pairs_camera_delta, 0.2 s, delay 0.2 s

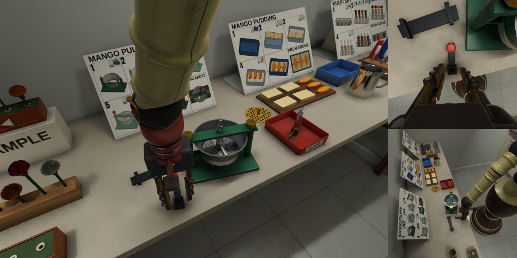R -40 167 520, 7 75 65, 98 -19 11, 42. Base. Camera 506, -7 -75 -65

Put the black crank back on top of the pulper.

position x=+1 y=+15 z=+13 rotation rx=+0.3 ry=-0.1 rz=+0.1 grip=-25 | base forward=+0 left=+0 turn_left=+0.0
